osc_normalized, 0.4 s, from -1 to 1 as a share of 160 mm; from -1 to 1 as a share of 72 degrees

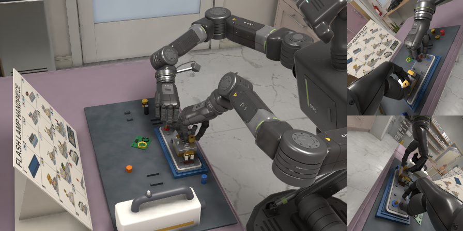R 524 -206 54, 7 26 -96, 21 94 27, 3, tips 15 34 124, 16 60 125, 7 43 74, -10 40 66, -21 39 59. L 500 -87 101, 0 1 -100, -85 53 0, 14, tips 17 -35 124, 23 -63 125, 6 -65 125, -9 -40 66, -22 -39 59. Camera 922 868 950, -28 -75 -60, -94 33 3

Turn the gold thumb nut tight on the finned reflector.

[0.000, 0.001, 0.000, 0.000, 0.000, 0.000, 0.61, 0.000, 0.000, 0.000, 0.000, 0.000, 0.000, 0.000, 0.000, 0.000, 0.000, 0.000, 0.000, 0.000, 0.000, 0.000, 0.000, 0.004, 0.000, 0.001, -0.002, -0.510, 1.00, 0.005, -0.093, -0.044, -0.009, 0.041, -0.020, -0.002, 0.052, -0.023, 0.000, 0.001, -0.017, 0.008, -0.006, -0.016]
